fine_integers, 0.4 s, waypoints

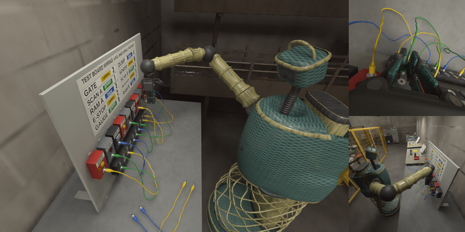R 776 -228 246, -4 0 -100, 2 100 0, 12. Base. Camera 540 746 831, 6 -81 -58, -100 -10 2
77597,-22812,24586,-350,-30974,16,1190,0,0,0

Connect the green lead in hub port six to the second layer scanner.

79569,-22420,24586,-355,-30966,42,36,-3,10,-11
